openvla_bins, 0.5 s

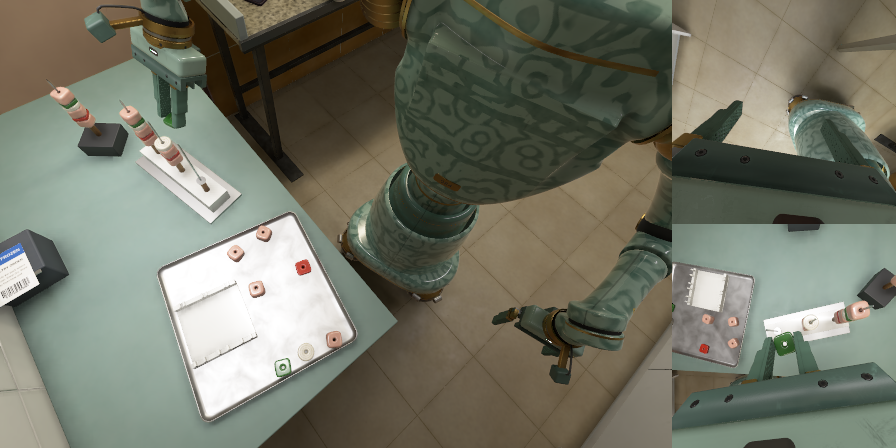R -284 -188 544, -31 68 67, -79 -58 22, 27. L 423 253 719, -5 41 91, -84 -51 19, 110. Base. Camera 1413, 5 -41 -91

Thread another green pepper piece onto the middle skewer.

100 123 132 128 128 128 49 128 128 128 128 128 128 255 128 128 128
